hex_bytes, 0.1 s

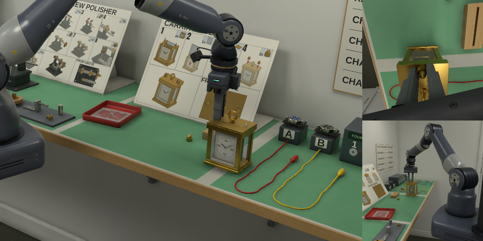R 133 561 1466, 0 100 0, 33 0 94, 16. Camera 697, 2 37 93, 100 -6 0

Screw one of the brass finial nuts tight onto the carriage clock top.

7F67FC802801803AACFFF
